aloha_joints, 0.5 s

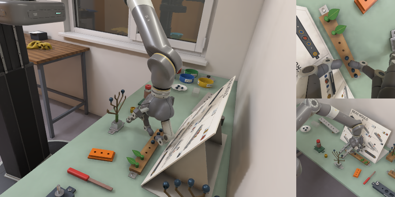R joints -17 85 -46 71 -98 -60 8, 692 -108 46, -1 0 -100, -82 57 0, 19, tips 0 -22 157, 30 124 157, 0 20 160, -30 125 157. Torso joints 940. Camera 796 -663 494, -22 86 -46, 95 29 9
[-0.296, 1.475, -0.805, 1.245, -1.702, -1.054, 0.131, 0.13, 0.000, -0.022, 0.157, 0.030, 0.124, 0.157, 0.000, 0.020, 0.160, -0.030, 0.125, 0.157, 0.940]

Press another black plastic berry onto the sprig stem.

[-0.299, 1.532, -0.803, 1.223, -1.659, -1.019, 0.113, 0.13, 0.000, -0.022, 0.157, 0.030, 0.124, 0.157, 0.000, 0.020, 0.160, -0.030, 0.125, 0.157, 0.941]
